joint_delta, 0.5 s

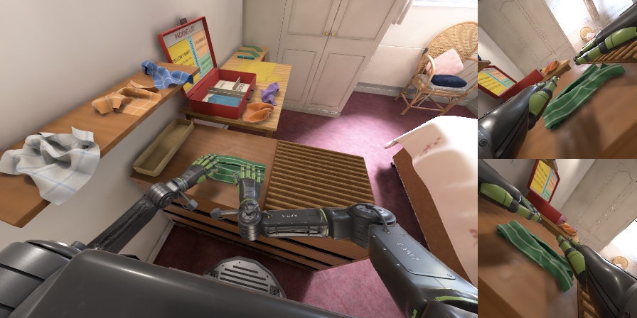R joints 52 13 -103 106 -15 -87 100, 419 66 729, 42 11 -90, 89 12 43, 31, tips 57 103 75, 27 144 96, 4 154 102, -17 144 98, -40 123 85. L joints -14 38 -10 118 28 -31 9, 435 225 731, 40 -19 -90, -86 27 -44, 28, tips 56 -104 74, 27 -140 101, 4 -154 102, -18 -145 97, -39 -123 85. Torso joints 351. Base. Head 12 50. Camera 96 18 1315, 63 13 -77, 21 -98 0

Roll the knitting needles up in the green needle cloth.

R454471448398406543576499t498500500i500499500m500500500r500500500l500500500 L483479453408495651458501t499500500i500498497m500501501r500500500l500500500 B500500500 E499500
